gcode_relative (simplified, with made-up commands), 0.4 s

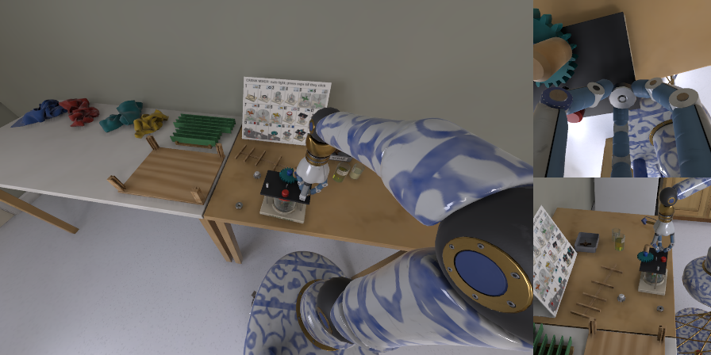R 364 68 146, 0 0 -100, -77 -64 -1, 22, tips 0 -19 146, 16 10 146, -17 8 146. Base. Camera 16 160 625, 63 7 -77, 11 -99 0

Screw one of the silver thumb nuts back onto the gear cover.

G91 G1 X-0.4 Y-0.2 Z-0.1 A0.1 B0.0 C-5.9 S25.5
M100 (thumb) -1.0 -15.6 6.0
M100 (index) 21.6 9.8 10.6
M100 (middle) -17.7 8.2 8.7
